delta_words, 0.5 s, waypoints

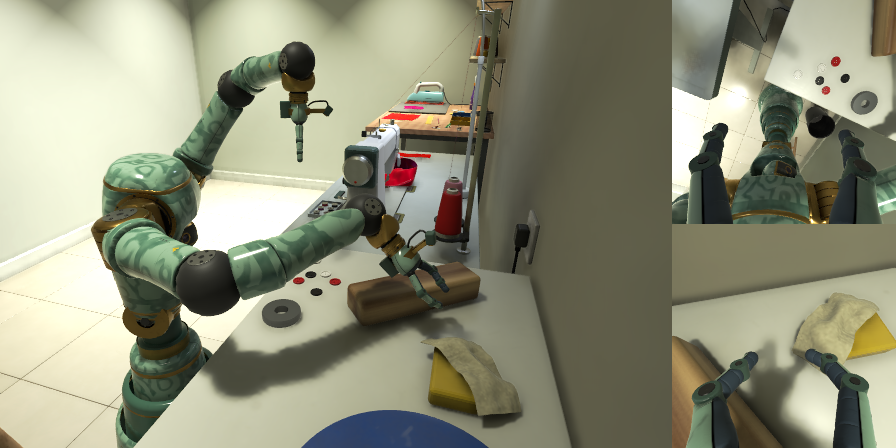R 163 351 528, 68 65 -33, -43 0 -90, 37, tips 0 -26 97, 0 22 97. L -73 191 813, 0 100 0, 7 0 -100, 83, tips 0 50 96, 0 -49 97. Camera 1365, 0 40 92, 100 0 0

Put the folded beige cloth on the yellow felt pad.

R right 15 down 4 near 62 cw 32 close 25t500509498i500491498 L left 1
